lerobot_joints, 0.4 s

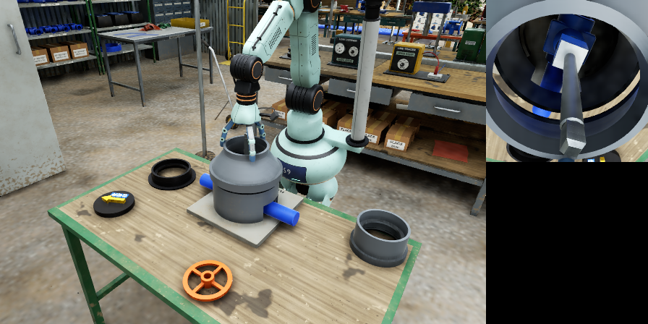R joints 0 -4 119 -1 53 9, 351 -2 246, 0 -1 -100, 99 -15 0, 142, tips 0 -82 145, 70 39 146, -67 37 147. Torso joints 143. Base. Camera 1130 576 732, -70 -52 -49, -61 80 1
{"j1.pos": 0.0, "j2.pos": -3.7, "j3.pos": 119.1, "j4.pos": -0.5, "j5.pos": 53.3, "j6.pos": 8.8, "grip.pos": 100, "thumb_x.pos": 0.0, "thumb_y.pos": -81.9, "thumb_z.pos": 145.4, "index_x.pos": 70.2, "index_y.pos": 39.2, "index_z.pos": 146.0, "middle_x.pos": -66.5, "middle_y.pos": 37.4, "middle_z.pos": 147.0, "t1.pos": 142.9, "forward.pos": 0.0, "left.pos": 0.0, "turn_left.pos": 0.0}

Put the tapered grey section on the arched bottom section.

{"j1.pos": -0.1, "j2.pos": -3.4, "j3.pos": 118.9, "j4.pos": -0.2, "j5.pos": 53.1, "j6.pos": 8.8, "grip.pos": 90, "thumb_x.pos": 0.0, "thumb_y.pos": -54.4, "thumb_z.pos": 150.5, "index_x.pos": 28.7, "index_y.pos": 17.6, "index_z.pos": 151.1, "middle_x.pos": -24.0, "middle_y.pos": 13.9, "middle_z.pos": 149.0, "t1.pos": 143.1, "forward.pos": 0.0, "left.pos": 0.2, "turn_left.pos": 0.0}
